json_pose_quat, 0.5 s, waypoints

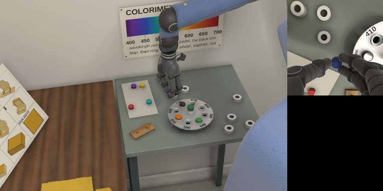R 770 -23 81, 2 0 -100, -100 -7 -2, 12, tips 0 -18 176, 15 16 178, -15 17 178. Camera -438 681 1226, 69 -33 -64, -47 -88 -5
{"arm": {"position": [0.770, -0.023, 0.081], "rotation": [0.007, -0.732, 0.682, -0.006], "gripper": 0.012, "thumb": [0.000, -0.018, 0.176], "index": [0.015, 0.016, 0.178], "middle": [-0.015, 0.017, 0.178]}}

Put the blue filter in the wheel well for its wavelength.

{"arm": {"position": [0.660, -0.092, 0.095], "rotation": [0.002, -0.666, 0.746, -0.002], "gripper": 0.000, "thumb": [0.000, -0.011, 0.174], "index": [0.015, 0.011, 0.176], "middle": [-0.015, 0.011, 0.176]}}
